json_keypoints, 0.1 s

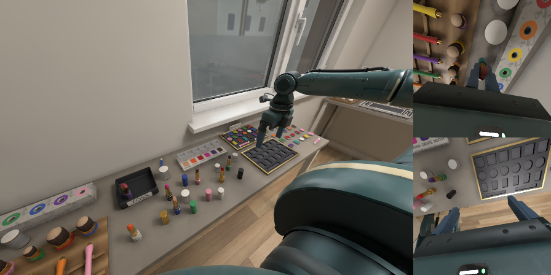R 333 -486 157, 0 0 -100, 0 -100 0, 110. L 504 348 82, 2 -1 -100, 100 3 2, 14. Base. Camera 103 -48 469, 69 -45 -57, -54 -84 0
{"right": {"points": [332.5, -485.8, 277.5, 332.5, -420.8, 157.5, 332.5, -550.8, 157.5]}, "left": {"points": [502.1, 348.6, 202.3, 521.1, 348.3, 82.6, 487.4, 347.3, 82.0]}, "base": [0.0, 0.0, 0.000]}

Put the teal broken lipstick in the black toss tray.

{"right": {"points": [332.4, -485.9, 277.4, 332.4, -420.8, 157.4, 332.4, -550.8, 157.4]}, "left": {"points": [502.3, 344.9, 250.3, 513.6, 345.0, 130.4, 493.6, 344.3, 130.2]}, "base": [-0.3, 0.0, 0.000]}
